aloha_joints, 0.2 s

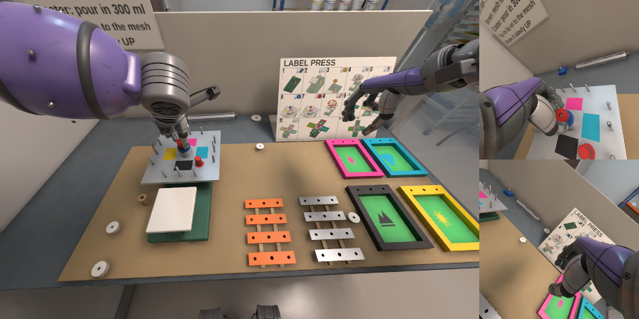R joints 68 65 -12 120 71 -91 20, 480 -302 228, -1 0 -100, 97 25 -1, 39, tips 15 20 124, 24 74 125, 6 73 125, -10 40 66. L joints 141 36 -116 118 66 -87 120, 516 146 154, 1 -1 -100, -80 -60 0, 31, tips 15 -24 125, 23 -70 125, 6 -70 125, -10 -40 66. Torso joints 388. Base. Head -3 50. Camera 177 -4 464, 65 -3 -76, -4 -100 0
[2.462, 0.634, -2.020, 2.051, 1.156, -1.527, 2.086, 0.32, 0.015, -0.024, 0.125, 0.023, -0.070, 0.125, 0.006, -0.070, 0.125, -0.010, -0.040, 0.066, 1.192, 1.128, -0.205, 2.092, 1.244, -1.589, 0.356, 0.41, 0.015, 0.020, 0.124, 0.024, 0.074, 0.125, 0.006, 0.073, 0.125, -0.010, 0.040, 0.066, 0.388, 0.000, 0.000, 0.000, -0.044, 0.868]

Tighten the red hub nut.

[2.420, 0.488, -1.983, 1.868, 1.358, -1.739, 2.420, 0.32, 0.015, -0.024, 0.125, 0.023, -0.069, 0.125, 0.006, -0.070, 0.125, -0.010, -0.040, 0.065, 1.196, 1.128, -0.204, 2.092, 1.247, -1.592, 0.357, 0.41, 0.015, 0.019, 0.124, 0.024, 0.073, 0.125, 0.006, 0.074, 0.125, -0.010, 0.040, 0.067, 0.387, 0.000, 0.000, 0.000, -0.045, 0.868]
